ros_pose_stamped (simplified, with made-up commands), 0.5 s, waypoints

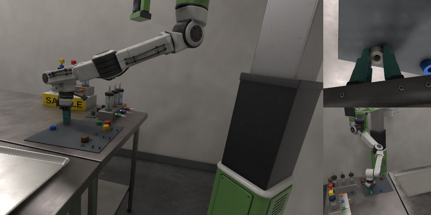R 677 441 21, 0 0 -100, -96 27 0, 24. Base. Camera -314 545 373, 79 -56 -24, -55 -83 12
pose: {position: {x: 0.6772, y: 0.4412, z: 0.0207}, orientation: {x: 0.604, y: -0.797, z: 0.002, w: 0.001}}
gripper: {position: 0.0242}
base: {forward: 0.0000, left: 0.0000, turn_left: 0.000}

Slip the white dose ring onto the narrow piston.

pose: {position: {x: 0.6783, y: 0.4367, z: 0.0495}, orientation: {x: 0.607, y: -0.795, z: 0.000, w: 0.000}}
gripper: {position: 0.0144}
base: {forward: 0.0002, left: 0.0001, turn_left: 0.001}
